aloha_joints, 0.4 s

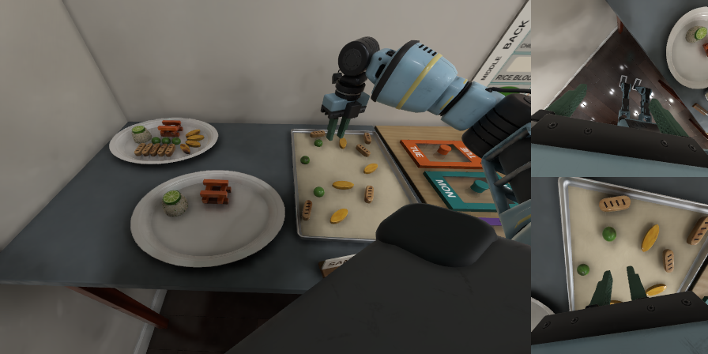R joints 109 68 -71 85 86 -100 28, 514 -495 81, 0 1 -100, -21 -98 -1, 27. L joints 150 53 -80 111 125 -115 68, 374 256 310, -1 0 -100, 0 -100 0, 110. Torso joints 398. Base. Head -32 45. Camera 186 -43 424, 60 -37 -71, -53 -85 0
[2.626, 0.924, -1.393, 1.946, 2.181, -1.999, 1.194, 1.00, 1.899, 1.193, -1.242, 1.489, 1.504, -1.748, 0.495, 0.24, 0.398, 0.000, 0.000, 0.000, -0.557, 0.792]

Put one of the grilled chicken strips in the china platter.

[2.626, 0.924, -1.393, 1.946, 2.181, -1.999, 1.194, 1.00, 1.924, 1.217, -1.255, 1.204, 1.460, -1.740, 0.481, 0.24, 0.398, 0.000, 0.000, 0.000, -0.555, 0.793]
